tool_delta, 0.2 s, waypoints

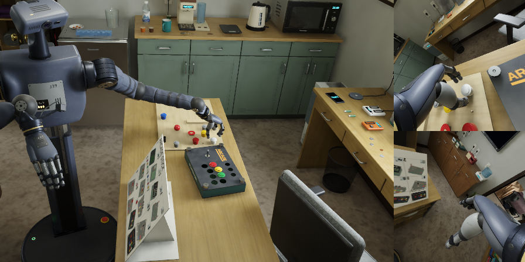R -400 778 884, 0 100 0, 63 0 -77, 96, tips 15 -12 123, 21 106 124, 4 106 125, -13 107 122, -28 104 102. L 162 1072 1580, 0 100 0, -89 0 -45, 48, tips 15 -16 125, 24 -78 125, 6 -78 125, -10 -40 66, -21 -39 59. Base. Camera 1130, 4 55 83, 100 -7 0

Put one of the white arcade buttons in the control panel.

R500500500t500500500 L501500506500500499491t500495500i500505500m500505500r500500500l500500500 B500500500
